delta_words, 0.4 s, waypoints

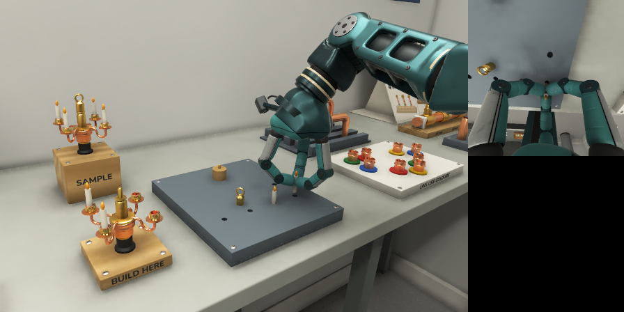R 113 256 541, 0 100 0, 98 0 18, 3, tips 0 -10 135, 8 5 136, -8 5 136. Camera 286, 1 36 93, 100 -4 0

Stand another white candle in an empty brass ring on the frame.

R left 44 up 38 near 21 close 3t500502498i496498497m504498497
